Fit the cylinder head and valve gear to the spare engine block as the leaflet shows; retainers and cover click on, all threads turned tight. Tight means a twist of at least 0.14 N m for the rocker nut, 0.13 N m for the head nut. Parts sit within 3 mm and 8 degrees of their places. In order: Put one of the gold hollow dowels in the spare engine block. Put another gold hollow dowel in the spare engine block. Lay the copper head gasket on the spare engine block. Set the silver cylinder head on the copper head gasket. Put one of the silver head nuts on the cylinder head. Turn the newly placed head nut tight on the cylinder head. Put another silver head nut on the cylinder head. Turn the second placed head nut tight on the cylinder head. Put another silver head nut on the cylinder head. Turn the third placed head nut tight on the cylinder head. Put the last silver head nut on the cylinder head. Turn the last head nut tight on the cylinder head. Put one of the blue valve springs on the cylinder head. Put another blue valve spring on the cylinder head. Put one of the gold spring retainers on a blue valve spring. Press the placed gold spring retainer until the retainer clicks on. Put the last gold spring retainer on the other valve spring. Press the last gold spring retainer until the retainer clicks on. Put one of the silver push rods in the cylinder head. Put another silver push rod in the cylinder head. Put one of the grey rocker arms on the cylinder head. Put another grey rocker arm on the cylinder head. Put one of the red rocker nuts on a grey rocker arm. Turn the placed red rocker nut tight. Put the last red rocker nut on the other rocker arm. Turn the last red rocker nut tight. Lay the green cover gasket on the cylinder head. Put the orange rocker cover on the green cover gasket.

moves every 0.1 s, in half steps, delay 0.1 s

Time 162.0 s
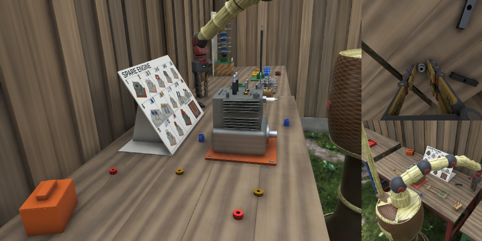C519 R523587613500600500414500449030e593467552

hold
hold
hold
hold
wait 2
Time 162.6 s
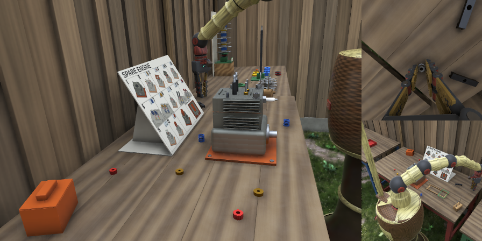C519 R523587613500600500414500449016e593467552

hold
hold
hold
hold
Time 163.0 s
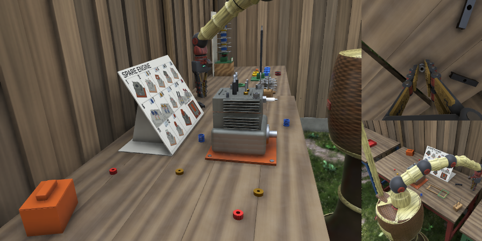C519 R523587613500600500414500449015e593467552

R503482497502498501500
R503468492502494501500
R502446471500486500500
R503436444498474499500
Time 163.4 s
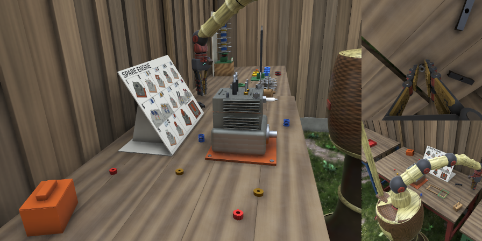C519 R524582611500600500417500445015e594460550

R504426418500464500500
R507426400500460500500
R506428391498458499500
R506432389497458497500
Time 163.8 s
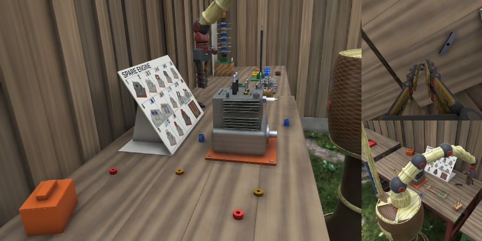C519 R524568594499600501433500426015e595443542

R504438389499458497500
R505440387498458499500
R506440385498458499500
R506438385498458499500
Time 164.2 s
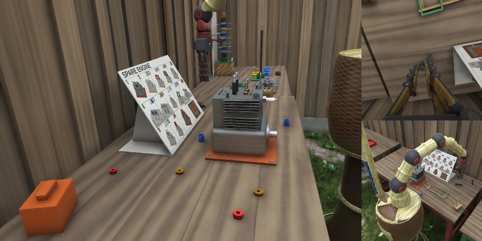C519 R525556571499600501459500409015e598425528

R506440385499458497500
R504442384499456497500
R504444384498456499500
R506446385496458499500
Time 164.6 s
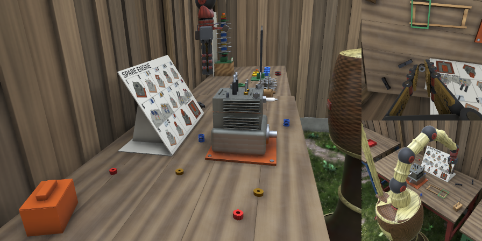C519 R526544546499600501490501400015e603412513

R506444385496458499500
R505444387498458499500
R506446385498458499500
R506448385499458497500
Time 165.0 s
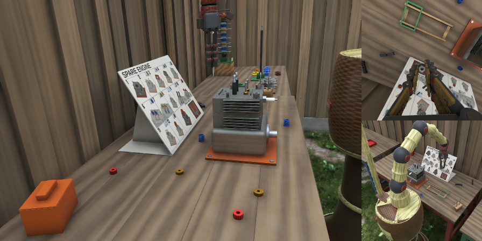C519 R527531518499600501525501403015e611400496

R504450384498456499500
R505454382498456499500
R505456382498458499500
R505460381498458499500
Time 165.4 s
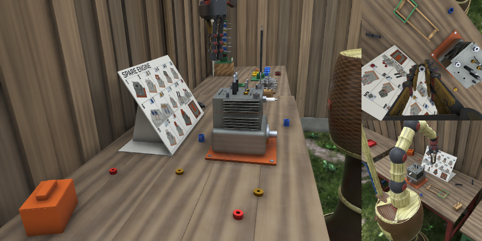C519 R528523495500600501551501414015e615395487

R505466381498458499500
R506472379498458499500
R505482376498456499500
R505494376498456499500
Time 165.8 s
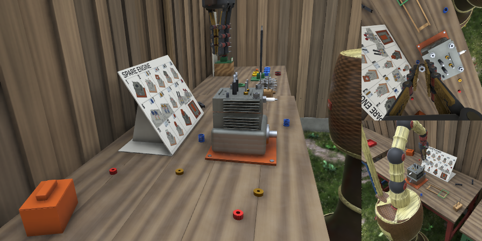C519 R529516469500600501575501434015e619392477

R505518382498458499500
R503542393496458499500
R503566420496460499500
R503578450497466501500
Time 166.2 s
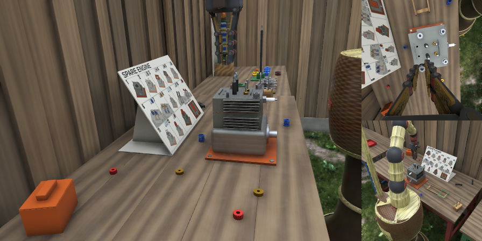C519 R530522445501600501592500461015e616395467

R502568477497476501500
R503546492499484502500
R502524501499492502500
R504514501
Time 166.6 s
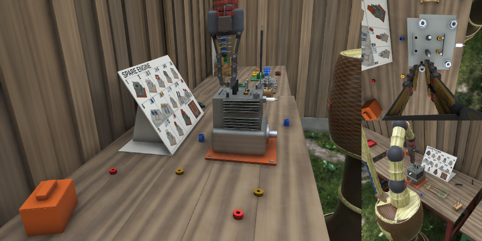C519 R530536440500600501597500477015e610401462

hold
R502500501
hold
hold
hold
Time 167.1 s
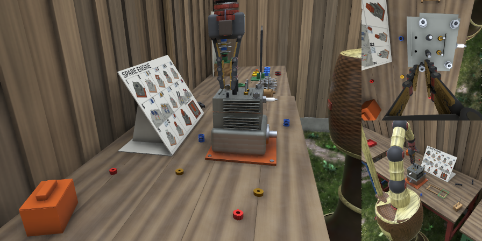C519 R530537440500600500597500477015e609402462

hold
R503496503
R502496505
R502496505
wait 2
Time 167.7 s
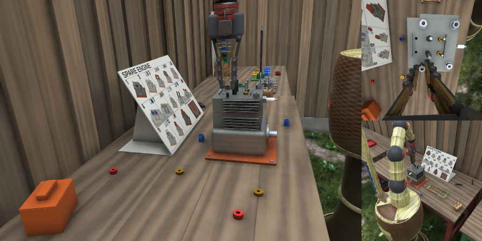C519 R530537441500600500597500477015e609402462

R504498501
R504502501
R502508501
R501512503
R501514503
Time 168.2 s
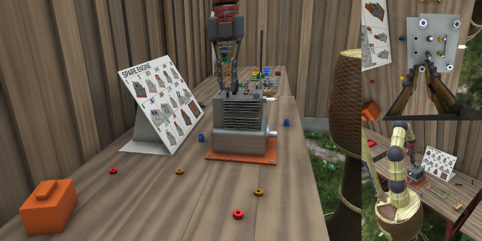C519 R530539441500600500597500477015e609402462

R502512501
R504510501
R504506501
hold
